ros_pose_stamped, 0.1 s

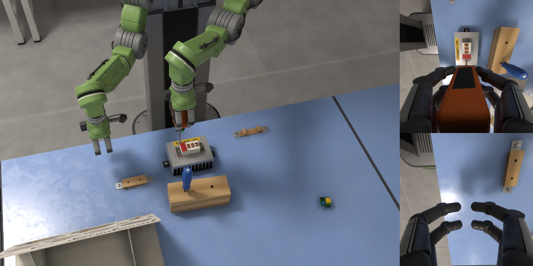R 368 -376 82, 0 0 -100, 100 0 0, 16, tips 18 -16 131, 18 16 131, -18 16 130, -18 -16 131. L 443 -132 243, -1 -1 -100, 100 -3 -1, 34, tips 19 23 146, 18 -27 146, -18 -24 145, -18 26 146. Base. Camera 1252 -358 1319, -56 20 -81, 28 96 5
right_pose: {position: {x: 0.3680, y: -0.3760, z: 0.0816}, orientation: {x: -0.706, y: -0.708, z: -0.002, w: 0.001}}
right_gripper: {position: 0.0157}
right_thumb: {thumb_x: 0.0184, thumb_y: -0.0160, thumb_z: 0.1310}
right_index: {index_x: 0.0184, index_y: 0.0156, index_z: 0.1306}
right_middle: {middle_x: -0.0184, middle_y: 0.0158, middle_z: 0.1301}
right_ring: {ring_x: -0.0184, ring_y: -0.0157, ring_z: 0.1307}
left_pose: {position: {x: 0.4432, y: -0.1317, z: 0.2433}, orientation: {x: -0.718, y: -0.696, z: 0.006, w: 0.002}}
left_gripper: {position: 0.0336}
left_thumb: {thumb_x: 0.0186, thumb_y: 0.0229, thumb_z: 0.1460}
left_index: {index_x: 0.0184, index_y: -0.0267, index_z: 0.1457}
left_middle: {middle_x: -0.0184, middle_y: -0.0243, middle_z: 0.1454}
left_ring: {ring_x: -0.0184, ring_y: 0.0259, ring_z: 0.1457}
base: {forward: 0.0000, left: 0.0000, turn_left: 0.000}

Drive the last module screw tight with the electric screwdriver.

right_pose: {position: {x: 0.3676, y: -0.3756, z: 0.0816}, orientation: {x: -0.706, y: -0.708, z: -0.002, w: 0.000}}
right_gripper: {position: 0.0159}
right_thumb: {thumb_x: 0.0184, thumb_y: -0.0165, thumb_z: 0.1310}
right_index: {index_x: 0.0184, index_y: 0.0157, index_z: 0.1306}
right_middle: {middle_x: -0.0184, middle_y: 0.0159, middle_z: 0.1300}
right_ring: {ring_x: -0.0184, ring_y: -0.0154, ring_z: 0.1305}
left_pose: {position: {x: 0.4428, y: -0.1032, z: 0.2530}, orientation: {x: -0.726, y: -0.687, z: 0.006, w: 0.003}}
left_gripper: {position: 0.0181}
left_thumb: {thumb_x: 0.0178, thumb_y: -0.0080, thumb_z: 0.1308}
left_index: {index_x: 0.0204, index_y: 0.0203, index_z: 0.1197}
left_middle: {middle_x: -0.0164, middle_y: 0.0204, middle_z: 0.1197}
left_ring: {ring_x: -0.0164, ring_y: -0.0211, ring_z: 0.1179}
base: {forward: 0.0001, left: 0.0001, turn_left: 0.000}
